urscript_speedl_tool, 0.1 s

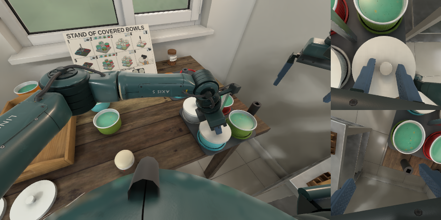R 390 244 306, 0 100 0, -78 0 62, 110. L 183 399 286, 42 91 4, 12 -1 -99, 36. Base. Camera 492, 0 74 67, 100 0 0

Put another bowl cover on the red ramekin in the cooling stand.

speedl(in_tool([0.000, 0.000, 0.000, 0.00, 0.00, 0.00]), a=5) # right
rq_move(0) # right
speedl(in_tool([-0.096, -0.020, -0.099, -0.01, -0.08, 0.04]), a=5) # left
rq_move(171) # left
set_base([0.000, 0.000, 0.00])
